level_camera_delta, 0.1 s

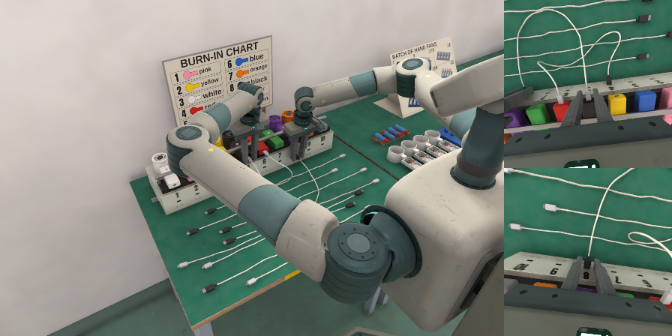R 137 804 1081, -6 99 11, -87 0 -49, 29. L -46 729 980, -5 99 10, -87 0 -49, 25. Base. Camera 1657, -3 62 78, 100 5 0

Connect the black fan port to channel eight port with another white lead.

R500492500500500500501 L500492499500500500503 B500500500
